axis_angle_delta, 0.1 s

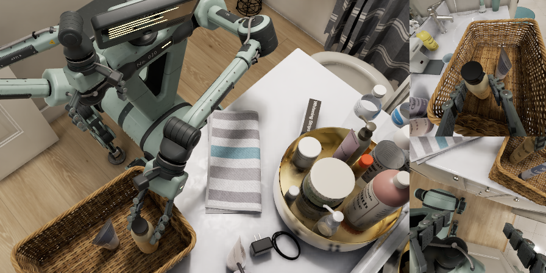R 230 -246 171, 21 -9 -97, 9 -99 11, 116. L 509 -354 133, 20 -68 -71, -96 -27 -1, 49. Camera 760 -420 1016, -33 32 -89, 69 72 1

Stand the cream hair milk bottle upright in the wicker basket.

right position: 0.0 0.0 0.0
left position: 0.0 0.0 -0.2; rotation: 0.88 0.47 0.01 0.4; gripper: 6.8
